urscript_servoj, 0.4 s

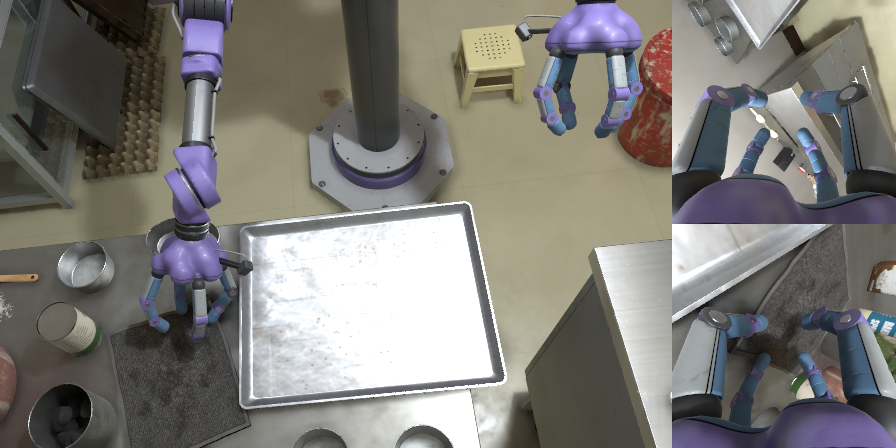R joints 30 18 57 15 -60 88, 783 -537 38, 55 -33 -76, 10 -88 45, 70, tips 0 -44 178, 45 0 179, 0 45 179, -46 1 178. L joints 21 -2 109 42 -105 37, 713 202 285, 68 -18 -71, -73 -10 -68, 70, tips 0 44 179, 44 0 179, 0 -45 179, -45 0 179. Camera 1230 -235 1094, -48 1 -88, 20 97 -10
servoj([0.5226, 0.3153, 0.9950, 0.2554, -1.0479, 1.5438]) # right
rq_move(164) # right
set_thumb([0.000, -0.044, 0.178]) # right
set_index([0.045, 0.000, 0.179]) # right
set_middle([0.000, 0.045, 0.179]) # right
set_ring([-0.046, 0.001, 0.178]) # right
servoj([0.3717, -0.0294, 1.9025, 0.7296, -1.8253, 0.6502]) # left
rq_move(164) # left
set_thumb([0.000, 0.044, 0.179]) # left
set_index([0.044, 0.000, 0.179]) # left
set_middle([0.000, -0.045, 0.179]) # left
set_ring([-0.045, 0.000, 0.179]) # left

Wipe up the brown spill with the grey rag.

servoj([0.5143, 0.3116, 0.9933, 0.2475, -1.0411, 1.5477]) # right
rq_move(181) # right
set_thumb([0.000, -0.038, 0.179]) # right
set_index([0.037, 0.000, 0.179]) # right
set_middle([0.000, 0.037, 0.179]) # right
set_ring([-0.039, 0.000, 0.179]) # right
servoj([0.3724, -0.0299, 1.9011, 0.7289, -1.8248, 0.6498]) # left
set_thumb([0.000, 0.044, 0.178]) # left
set_ring([-0.044, 0.000, 0.179]) # left
